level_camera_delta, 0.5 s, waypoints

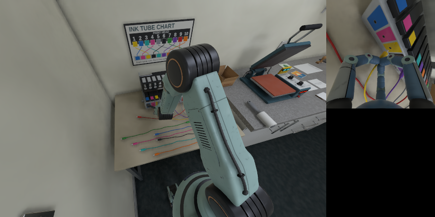R -30 663 529, -16 70 69, 77 -35 53, 1, tips 0 -10 133, 4 3 131, -8 6 133. Base. Head -14 52. Camera 1556, 0 78 62, 100 0 0

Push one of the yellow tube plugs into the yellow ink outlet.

R499499505500501500499t500509494i492495494m511493491
